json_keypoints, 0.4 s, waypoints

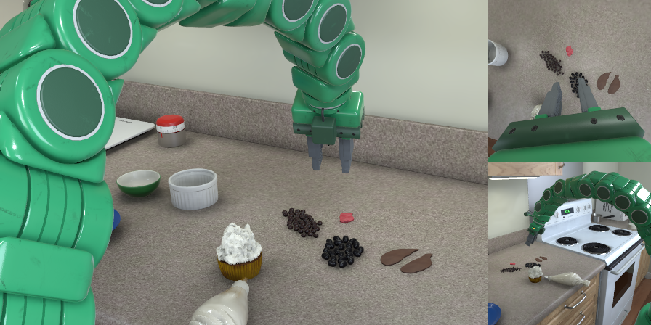R 792 81 1069, 37 20 -91, 36 -93 -6, 33. Camera -178 -523 1517, 73 58 -36, 60 -80 -8
{"arm": {"points": [747.7, 56.7, 1177.3, 782.6, 105.9, 1070.2, 801.7, 56.3, 1066.9]}}

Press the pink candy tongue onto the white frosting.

{"arm": {"points": [837.5, 87.0, 1059.0, 887.0, 144.6, 962.3, 912.6, 98.0, 962.3]}}
